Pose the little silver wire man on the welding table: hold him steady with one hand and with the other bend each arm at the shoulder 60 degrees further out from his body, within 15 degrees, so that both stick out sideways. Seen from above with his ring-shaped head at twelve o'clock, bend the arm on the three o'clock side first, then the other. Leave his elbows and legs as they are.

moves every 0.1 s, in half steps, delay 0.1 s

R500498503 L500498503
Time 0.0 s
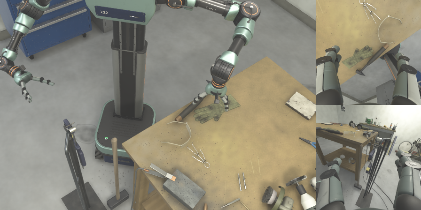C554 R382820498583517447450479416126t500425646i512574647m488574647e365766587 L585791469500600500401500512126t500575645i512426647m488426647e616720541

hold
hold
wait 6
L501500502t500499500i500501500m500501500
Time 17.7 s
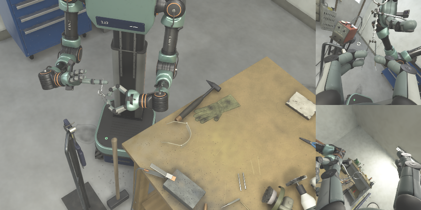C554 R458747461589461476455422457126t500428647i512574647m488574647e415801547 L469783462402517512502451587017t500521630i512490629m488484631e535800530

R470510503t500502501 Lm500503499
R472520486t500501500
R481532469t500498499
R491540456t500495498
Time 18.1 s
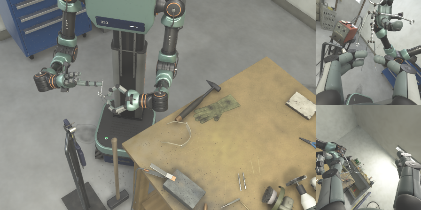C554 R452751459589461476454422457125t500431648i512574647m488574647e409800548 L469783463402517512502451587016t500520630i512490629m488483631e535800530

R501542452t500495498
R504534459
R504526469t500498499
R502514486
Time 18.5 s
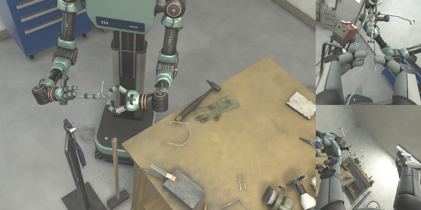C554 R452760449589461476454422457126t500426646i512574647m488574647e410798541 L469783462402517512502451587016t500520630i512490629m488483631e535800530

hold
hold
R500498503
R495498504
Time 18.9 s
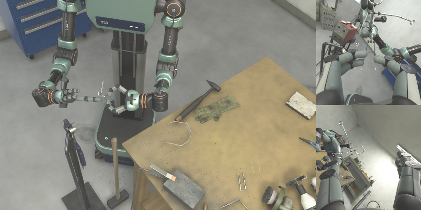C554 R452761448589461476454422457126t500425645i512574647m488574647e410798540 L469783463402517512502451587016t500520630i512490629m488483631e535800530

R474492505 L504504499502498496500
R448488507 L509512498507496492500
R435486510 L512520496510494490500
R433486511 L517526492513492487500
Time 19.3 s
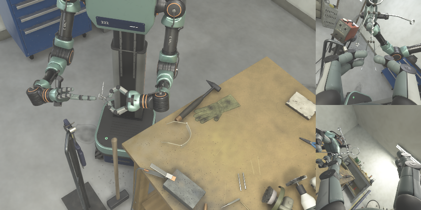C554 R446760448589462476455422457126t500425645i512574647m488574647e405797540 L470784462403519511500449586016t500520630i512490629m488483631e536800530

R440486511 L524530492515490483500
R450486508 L528534491517488482500
R471490505 L534538489519486478500
L539540488520484477500
